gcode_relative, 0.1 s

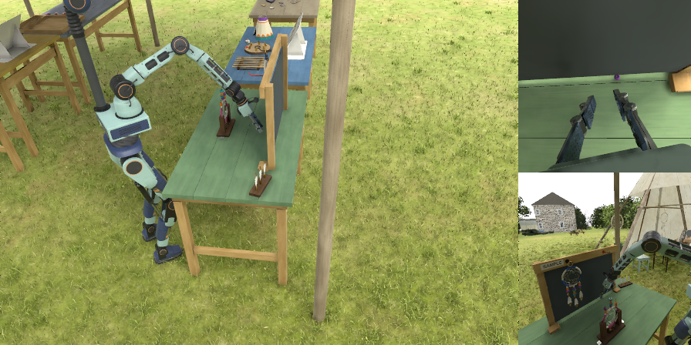R 672 -260 116, 40 -26 -88, -48 -87 3, 42. Base. Camera -334 -1994 1360, 39 68 -62, 85 -53 -5

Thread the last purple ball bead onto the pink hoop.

G91 G1 X2.7 Y-14.1 Z-13.5 A-0.1 B-1.3 C-2.9 S42.1
